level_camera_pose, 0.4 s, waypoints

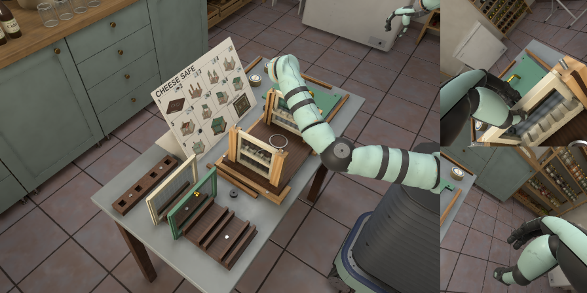R 660 640 1128, 0 100 -1, -47 0 88, 41, tips 13 13 104, 20 66 105, 5 66 105. L 253 729 841, 2 100 0, -60 1 -80, 7, tips 13 -29 105, 20 -48 106, 6 -49 105. Base. Camera 917, 0 76 65, 100 0 0
R665660532500600499453500588041t500500500i500500500m500500500 L563682460502600500440501420007t500500500i500500500m500500500 B500500500

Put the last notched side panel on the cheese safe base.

R665660532500600500453500588041t500499500i500501500 L563685460502600500440501420000t502484494i499509497m499506497
